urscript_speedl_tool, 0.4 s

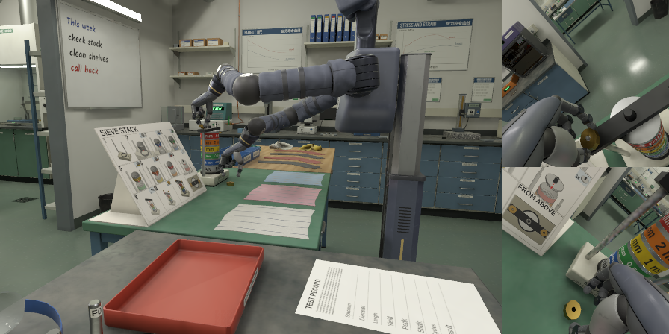R -80 278 1380, 0 100 0, -97 0 26, 31, tips 15 15 124, 15 78 125, 6 44 75, -10 40 66, -21 39 59. L -192 78 1384, 0 100 0, 97 0 -26, 7, tips 2 -32 124, 28 -63 126, 6 -45 69, -10 -42 62, -22 -41 56. Base. Camera 1150, 0 18 98, 100 -1 0

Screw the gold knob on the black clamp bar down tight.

speedl(in_tool([0.000, 0.000, 0.000, 0.00, 0.00, 0.00]), a=5) # right
rq_move(173) # right
set_thumb([0.000, 0.000, 0.000]) # right
set_index([0.000, 0.000, 0.000]) # right
set_middle([0.000, 0.000, 0.000]) # right
set_ring([0.000, 0.000, 0.000]) # right
set_little([0.000, 0.000, 0.000]) # right
speedl(in_tool([0.000, 0.000, 0.000, 0.00, 0.00, 0.00]), a=5) # left
rq_move(235) # left
set_thumb([-0.026, 0.038, 0.005]) # left
set_index([0.025, -0.035, 0.008]) # left
set_middle([0.000, 0.000, 0.000]) # left
set_ring([0.000, 0.000, 0.000]) # left
set_little([0.000, 0.000, 0.000]) # left
set_base([0.000, 0.000, 0.000])
